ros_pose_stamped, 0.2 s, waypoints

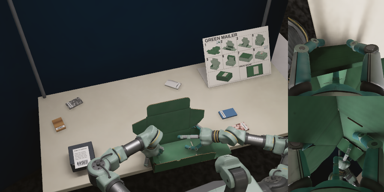R 559 -113 64, 59 72 -37, -80 57 -18, 96, tips 0 -56 147, 49 28 147, -49 28 147. L 544 92 35, 26 0 -96, 88 40 24, 71, tips 0 39 146, 36 -21 146, -43 -25 146. Base. Camera -369 395 1409, 67 -22 -70, -35 -94 -4
right_pose: {position: {x: 0.5594, y: -0.1131, z: 0.0640}, orientation: {x: -0.424, y: 0.710, z: 0.192, w: 0.529}}
right_gripper: {position: 0.0964}
right_thumb: {thumb_x: 0.0000, thumb_y: -0.0562, thumb_z: 0.1468}
right_index: {index_x: 0.0486, index_y: 0.0279, index_z: 0.1474}
right_middle: {middle_x: -0.0489, middle_y: 0.0281, middle_z: 0.1470}
left_pose: {position: {x: 0.5436, y: 0.0924, z: 0.0349}, orientation: {x: 0.541, y: 0.830, z: 0.074, w: 0.110}}
left_gripper: {position: 0.0706}
left_thumb: {thumb_x: 0.0000, thumb_y: 0.0394, thumb_z: 0.1465}
left_index: {index_x: 0.0355, index_y: -0.0205, index_z: 0.1463}
left_middle: {middle_x: -0.0427, middle_y: -0.0251, middle_z: 0.1463}
base: {forward: 0.0000, left: 0.0000, turn_left: 0.000}

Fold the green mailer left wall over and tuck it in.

right_pose: {position: {x: 0.5597, y: -0.1141, z: 0.0587}, orientation: {x: -0.431, y: 0.708, z: 0.182, w: 0.530}}
right_gripper: {position: 0.1098}
right_thumb: {thumb_x: 0.0000, thumb_y: -0.0551, thumb_z: 0.1468}
right_index: {index_x: 0.0696, index_y: 0.0329, index_z: 0.1424}
right_middle: {middle_x: -0.0492, middle_y: 0.0283, middle_z: 0.1470}
left_pose: {position: {x: 0.5514, y: 0.0861, z: 0.0321}, orientation: {x: 0.536, y: 0.823, z: 0.102, w: 0.159}}
left_gripper: {position: 0.0646}
left_thumb: {thumb_x: 0.0000, thumb_y: 0.0344, thumb_z: 0.1465}
left_index: {index_x: 0.0315, index_y: -0.0185, index_z: 0.1462}
left_middle: {middle_x: -0.0421, middle_y: -0.0244, middle_z: 0.1463}
base: {forward: 0.0000, left: 0.0001, turn_left: 0.000}
